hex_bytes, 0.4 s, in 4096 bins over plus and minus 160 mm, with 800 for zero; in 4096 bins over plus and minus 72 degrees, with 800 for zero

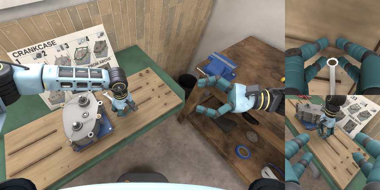R 189 352 240, -93 27 26, 16 -34 93, 70, tips 18 -43 129, 19 43 130, -19 43 129, -19 -43 130. L -88 565 303, 0 100 0, -69 0 -72, 10, tips 18 12 131, 19 -14 131, -19 -16 131, -19 16 131. Base. Head 0 55. Camera 605, 0 82 57, 100 0 0

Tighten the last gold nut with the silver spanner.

800800800800800800605800800800800800800800800800800800800800800800800800800FFF8007B48008008438008007C8802800839802800800800800800
